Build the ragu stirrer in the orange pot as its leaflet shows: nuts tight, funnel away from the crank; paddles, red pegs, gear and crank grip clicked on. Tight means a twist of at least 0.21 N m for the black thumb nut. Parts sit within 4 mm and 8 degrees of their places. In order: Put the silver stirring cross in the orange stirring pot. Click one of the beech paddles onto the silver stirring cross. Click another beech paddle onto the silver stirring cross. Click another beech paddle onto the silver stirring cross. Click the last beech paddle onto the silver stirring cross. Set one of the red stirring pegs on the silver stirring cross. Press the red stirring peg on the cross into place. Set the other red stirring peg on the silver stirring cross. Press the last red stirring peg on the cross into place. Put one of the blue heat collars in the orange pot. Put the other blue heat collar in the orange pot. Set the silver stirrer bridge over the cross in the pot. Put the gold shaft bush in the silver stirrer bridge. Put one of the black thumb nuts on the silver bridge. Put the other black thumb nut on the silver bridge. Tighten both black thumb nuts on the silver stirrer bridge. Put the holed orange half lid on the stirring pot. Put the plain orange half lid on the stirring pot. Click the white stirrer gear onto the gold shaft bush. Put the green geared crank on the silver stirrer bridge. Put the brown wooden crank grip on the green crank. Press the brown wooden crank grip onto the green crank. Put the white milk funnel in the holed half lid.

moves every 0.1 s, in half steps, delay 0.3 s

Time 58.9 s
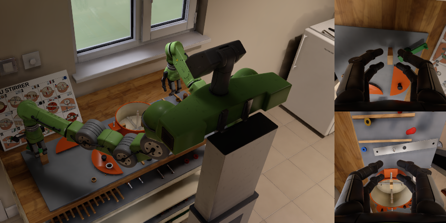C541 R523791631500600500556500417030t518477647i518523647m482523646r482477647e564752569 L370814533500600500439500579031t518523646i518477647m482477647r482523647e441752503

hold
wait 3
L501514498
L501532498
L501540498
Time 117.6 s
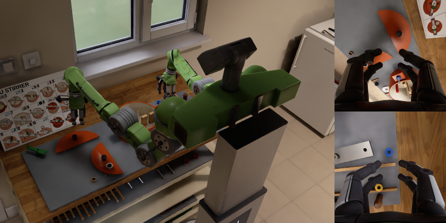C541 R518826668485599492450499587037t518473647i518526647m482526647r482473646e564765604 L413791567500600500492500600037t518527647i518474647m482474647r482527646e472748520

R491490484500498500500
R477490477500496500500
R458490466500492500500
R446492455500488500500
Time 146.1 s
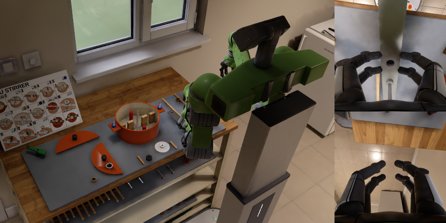C541 R607791668500600500434500575019t518483647i518517646m482520647r482481647e622753596 L550831604500600500421500438034t519525630i518476630m482475629r482525629e549786529

R499498497 L400408494499566502500
L400412494499568502500
L402422494499568502500
L396446492499570502500
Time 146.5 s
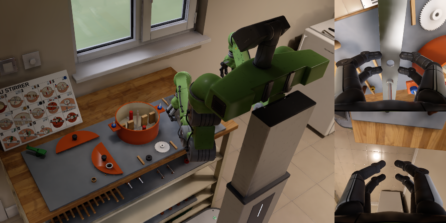C541 R607791668500600500434500575019t518483647i518517646m482520647r482481647e622753596 L533813604501600500404501473034t519525630i518476630m482475629r482525629e545776530

L385470491501576503500
L376484493502582501500
L376490493502582501500
Re499502502 L394498493502572501500e454466517
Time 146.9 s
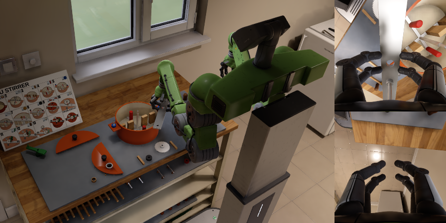C541 R607791668500600500434500575019t518483647i518517646m482520647r482481647e622753596 L511799603501600499403501526034t519525630i518476630m482475629r482525629e538761533

L416504491501556503500
L447512493501536503500
L473516496502518501500
L489510498502508501500
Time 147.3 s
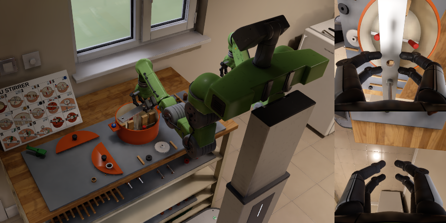C541 R606791668500600500434500575019t518483647i518517646m482520647r482481647e622754596 L486799601501600499433502574034t519525630i518476630m482475629r482525629e527753537

hold
hold
hold
hold
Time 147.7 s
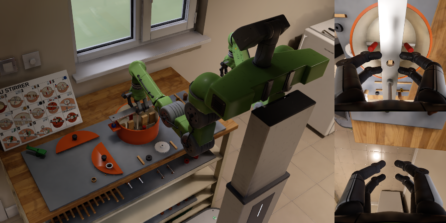C541 R606791668500600500434500575019t518483647i518517646m482520647r482481647e622754596 L481802601501600499443501582034t519525630i518476630m482475629r482525629e524752539

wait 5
L501504498501500506500
L502514497502500508500t500480488m500529484
L502522497
L499524497
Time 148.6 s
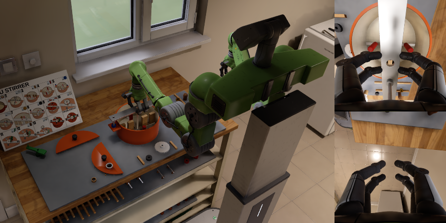C541 R606791668500600500434500575019t518483647i518517646m482520647r482481647e622754596 L481802601500600500443500582034t519525630i518476630m482475629r482525629e524752538

L499532497
L501534498
L501528498499498502500
L501514498
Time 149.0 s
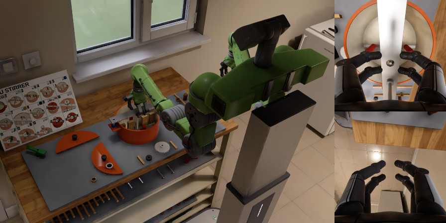C541 R607791668500600500434500575019t518483647i518517646m482520647r482481647e622754596 L481807601497600500443498582034t519526630i518475630m482475629r482525629e525756538

L502504497
hold
hold
L499502497t499489495i500517493m500516494r500483493
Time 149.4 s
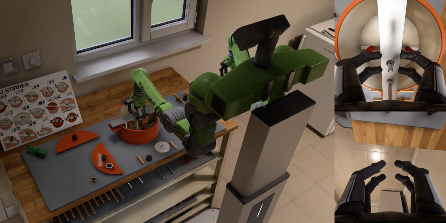C541 R606791668500600500434500575019t518483647i518517646m482520647r482481647e622754596 L481813601497600499443499582034t520526630i518475630m482475629r482525629e525759537

Lt500501500i500501500m500501500r500499500
Li500499500m500500501r500500501
Lt500502500i500499500m500499500r500501500
L501500498500500500500t500502500i500498500m500499500r500501500
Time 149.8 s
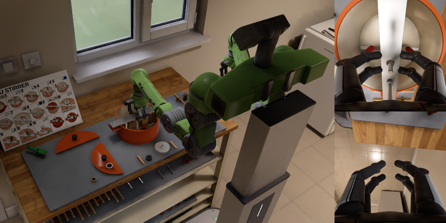C541 R606791668500600500434500575019t518483647i518517646m482520647r482481647e622754596 L481813601497600500443499582034t519526630i518476630m482475629r482525630e525759537

Lt500502501i500498500m500498500r500502500
Lt500506505i500492503m500492503r500507503
Lt500505504m500491504
Lt499503501i500495502m500494502r500504502
Lm500498501
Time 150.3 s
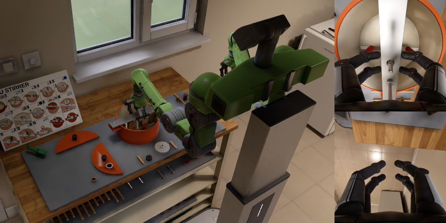C541 R606791668500600500434500575019t518483647i518517646m482520647r482481647e622754596 L481813601497600499443499582040t519529631i518473630m482473630r482528630e525759537

hold
hold
R485504497t500493500i500506500m500504500r500496500 L499482497
R462514496501500498500t500490500i500510500m500507500r500492500 L495466494
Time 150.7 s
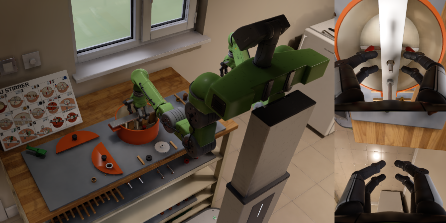C541 R607791668500600500434500575019t518483647i518517646m482520647r482481647e622754596 L481813601497600499443499582051t519534633i518466633m482465633r482534633e525759537

R428526495501500496500r500493500e468514507 L480456484
R402536494501500496500e458506508 L460456470e491486499
R382544492501498496500m500502500e449512511 L432462451e470476491
R373548491501498496500e440520517 L410468436499500497500e457468488
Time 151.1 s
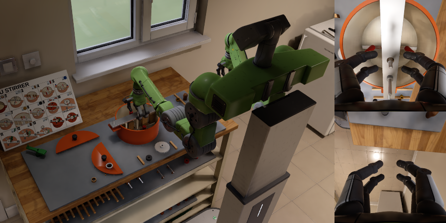C541 R601793667501600500434500576033t518475647i518524646m482524647r482476647e620755596 L480809600497600500443498582051t518534633i518466633m482465634r482534633e525758537

R370548491503500495500e436518519 L399470428e450464488
R370550491503500495500e463508508 L397472427499500497500e445470489
R370548491502500497500 L397470427
R372548492501498496500 L400468427500500500500
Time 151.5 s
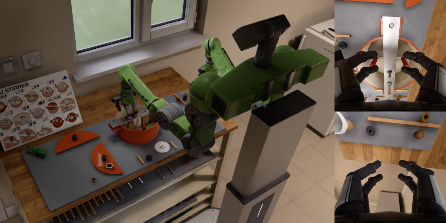C541 R576803666506600500434504575038t518473647i518527646m482527647r482473647e609757599 L464801589498600500443499582051t518534633i518466633m482465634r482534633e519752535

R381550494502498497500 L406472431500500500500
R394548493503500499500 L417474441500500500500
R428540495 L440480457
R463532497503500502500 L466486472
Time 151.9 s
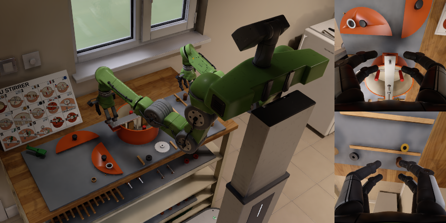C541 R548815665511599500434508575038t518473647i518527646m482527647r482473647e593756605 L442794574500600500443500582051t518534633i518466633m482465634r482534633e507746532

R489518498e491500503 L490492486e484506501
hold
hold
hold
